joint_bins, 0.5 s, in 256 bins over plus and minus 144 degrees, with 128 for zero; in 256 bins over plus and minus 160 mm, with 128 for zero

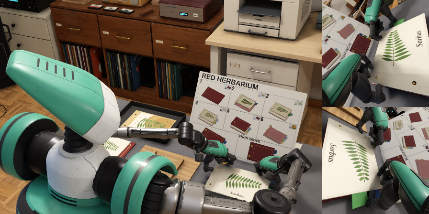R joints 65 63 -70 71 120 -55 -73, 559 -348 14, 8 6 -99, 47 88 10, 27, tips 19 19 106, 16 78 107, 6 44 75, -10 40 66, -22 39 60. L joints 69 3 -78 73 41 -52 23, 541 -174 20, 10 -2 -99, -66 75 -8, 29, tips 19 -17 106, 16 -78 107, 6 -44 74, -10 -40 66, -22 -39 59. Torso joints 237. Base. Camera -571 -680 1131, 69 46 -56, 52 -85 -7

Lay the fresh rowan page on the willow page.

128 128 128 127 128 127 127 77 125 126 130 128 128 128 128 128 128 128 128 128 128 128 128 128 129 128 129 128 128 128 79 125 129 129 128 128 128 128 128 128 128 128 128 128 128 128 128 128 128 128
